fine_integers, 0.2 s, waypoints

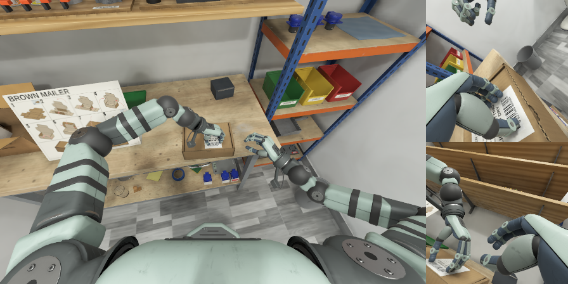R 439 -135 1061, 45 77 -45, 54 17 82, 17, tips 12 24 105, 20 54 105, 5 55 105, -8 34 55. L 498 -6 987, 1 -3 -100, -22 97 -3, 39, tips 15 -13 104, 18 -65 105, 4 -66 105, -10 -66 102. Base. Head 0 56. Camera 123 -2 1544, 56 0 -83, 0 -100 0
43926,-13514,106115,11669,23432,16066,1743,1245,2442,10465,1957,5429,10522,527,5461,10530,-827,3372,5531,49769,-646,98717,-3473,31148,-507,3943,1511,-1330,10427,1768,-6505,10537,377,-6561,10489,-1037,-6551,10202,0,0,0,-2,9780

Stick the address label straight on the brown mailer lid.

43992,-13506,106105,11672,23433,16068,1739,1268,2397,10467,1953,5422,10523,528,5493,10528,-828,3371,5541,50100,-548,98349,-3456,31144,-531,3900,1160,-1331,10427,1770,-6448,10545,345,-6650,10534,-1033,-6594,10205,26,-8,2,-2,9780
